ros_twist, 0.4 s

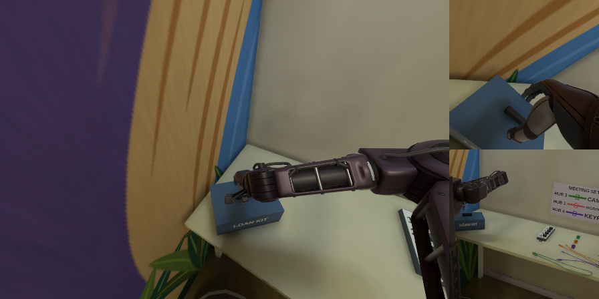R 427 52 957, 3 0 -100, 88 47 3, 60, tips 13 3 104, 20 75 105, 5 76 105, -8 34 55, -18 33 50. Base. Camera 132 22 1393, 73 21 -65, 28 -96 0

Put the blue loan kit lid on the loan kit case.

twist: {linear: {x: -0.008, y: 0.001, z: -0.001}, angular: {x: 0.00, y: 0.00, z: 0.00}}
gripper: {position: 0.060}
thumb: {thumb_x: 0.000, thumb_y: 0.000, thumb_z: 0.000}
index: {index_x: 0.000, index_y: 0.000, index_z: 0.000}
middle: {middle_x: 0.000, middle_y: 0.000, middle_z: 0.000}
ring: {ring_x: 0.000, ring_y: 0.000, ring_z: 0.000}
little: {little_x: 0.000, little_y: 0.000, little_z: 0.000}
cmd_vel: {linear: {x: 0.000, y: 0.000}, angular: {z: 0.000}}
